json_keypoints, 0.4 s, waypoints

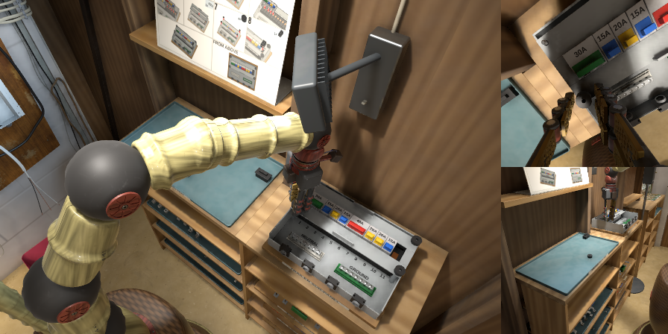R 554 -201 106, -1 1 -100, -58 -81 0, 32. Base. Camera 65 -386 919, 51 35 -79, 55 -84 -1
{"arm": {"points": [555.7, -202.1, 226.1, 569.4, -179.9, 106.2, 539.0, -222.1, 106.2]}, "base": [0.0, 0.0, 0.000]}

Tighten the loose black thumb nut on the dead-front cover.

{"arm": {"points": [555.3, -199.8, 225.7, 569.1, -177.6, 105.7, 538.6, -219.8, 105.7]}, "base": [0.0, 0.1, 0.000]}
